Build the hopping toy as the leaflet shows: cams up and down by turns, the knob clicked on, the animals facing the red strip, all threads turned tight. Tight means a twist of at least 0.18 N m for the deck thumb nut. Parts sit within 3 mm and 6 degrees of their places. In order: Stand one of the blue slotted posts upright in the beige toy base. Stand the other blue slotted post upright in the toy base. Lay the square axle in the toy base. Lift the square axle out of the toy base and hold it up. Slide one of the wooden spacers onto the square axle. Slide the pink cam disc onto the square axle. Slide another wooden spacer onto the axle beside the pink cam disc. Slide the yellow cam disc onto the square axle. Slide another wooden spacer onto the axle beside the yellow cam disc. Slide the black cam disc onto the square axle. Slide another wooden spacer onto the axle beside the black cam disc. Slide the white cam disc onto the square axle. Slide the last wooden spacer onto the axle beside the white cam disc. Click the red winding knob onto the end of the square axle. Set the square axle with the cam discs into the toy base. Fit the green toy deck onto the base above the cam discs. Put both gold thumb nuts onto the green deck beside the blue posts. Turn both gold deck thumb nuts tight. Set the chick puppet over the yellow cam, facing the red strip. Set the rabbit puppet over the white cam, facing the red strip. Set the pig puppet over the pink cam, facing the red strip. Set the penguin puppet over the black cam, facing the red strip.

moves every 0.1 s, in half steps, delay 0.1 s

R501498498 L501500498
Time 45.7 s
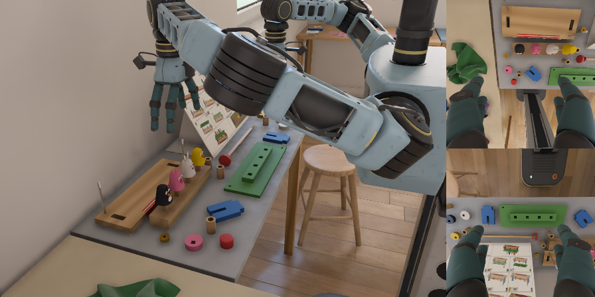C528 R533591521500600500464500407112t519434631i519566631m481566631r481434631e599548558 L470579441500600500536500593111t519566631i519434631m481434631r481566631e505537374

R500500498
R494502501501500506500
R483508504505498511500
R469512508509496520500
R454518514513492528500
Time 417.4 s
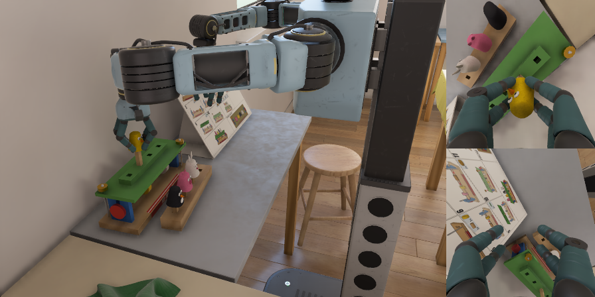C528 R482603532500600499563499423052t519466631i519534631m481534631r481465631e540548582 L437611468497600499408497460012t520514629i519485630m481483630r481518630e468543399

Li502544463m502546460r502452458
Li502544463m502546460r502452458
Li502544463m502546460r502452458
Li502544464m502546460r502452458
R499502490500494502500t500505500i500495500m500495500r500505500 L502502500i502544464m502546460r502452458
R498506474500482502500 L502508500i502544464m502546460r502452458
R494514442501460504500t500505500i500495500m500495500r500505500 L502520500i502544464m502546460r502452458
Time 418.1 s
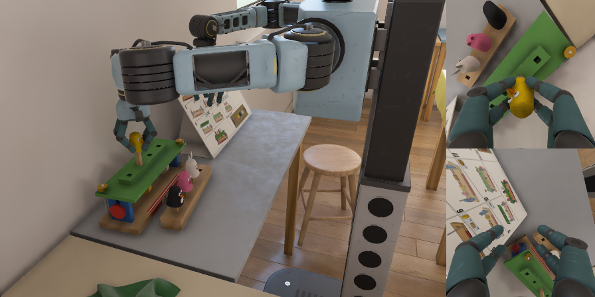C528 R482604532500600499564499423051t519467631i519534631m481534631r481466631e540548582 L437612468497600499408497460012t520514629i519485630m481483630r481518630e468543399

R487524408501436504500t500504499i500493499m500493499r500507499 L502530500i502544464m502546460r502452458
R480530381503418505500t500513497i500480495m500479495r500520495 L501538498i502544464m502546460r502452458
R477532368503410505500t500501500i500499500m500499500r500501500 L501540498i502544464m502546460r502452458
R475530362503406505500t500497501m500505501 L502536500i502544464m502546460r502452458
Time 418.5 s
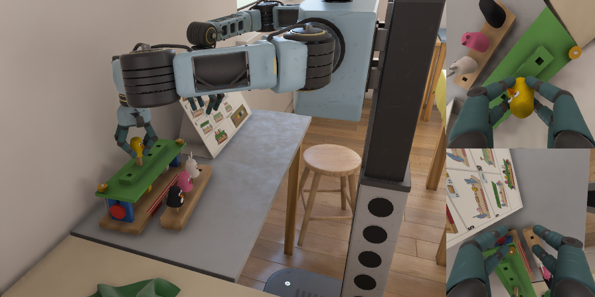C528 R480607519499600500586501448032t519475630i519524630m481523630r481476630e532550575 L437616468497600499408497460012t520514629i519485630m481483630r481518630e468545399

R477530359503404505500i500509502 L502528500i502544464m502546460r502452458
R477534361503402505500 L502520500t499485494i502527486m501528485r502470484
R478538363505402505500 Lt500499500i500499500m500499500r500499500e499498504
R481546383505416505500 Lt500502500i500498500m500498500r500502500
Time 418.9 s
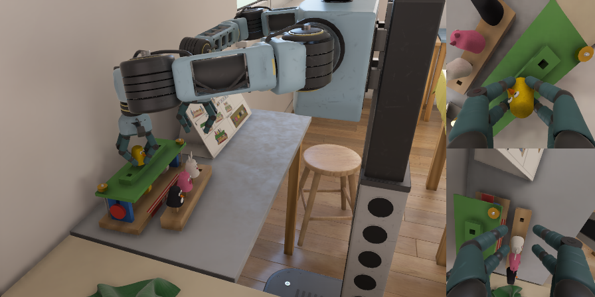C528 R475613494496600501600504504039t519473631i519527631m481527631r481473631e518552558 L437622468497600499408497460013t520514629i519485630m481483630r481518631e468548400

R485556415503440505500 Lt500504500i500497500m500496500r500504500
R490556453501466504500 Li500498500
R496548483
R499532496499494502500 Lt499501500
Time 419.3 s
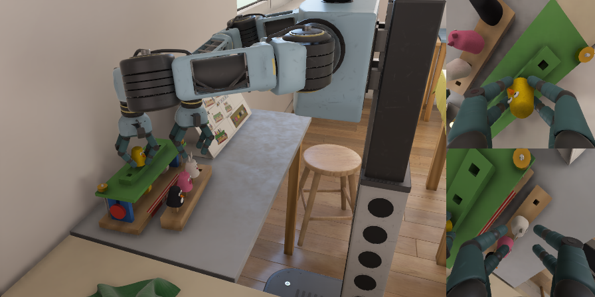C528 R472622478494600502590504543039t519472631i519528631m481528631r481473631e512556543 L437622468497600499408497460021t520518629i519481630m481478630r481522631e467547400

hold
R502506501 L504492501
R502500501 L504480501i500500499
L504460501
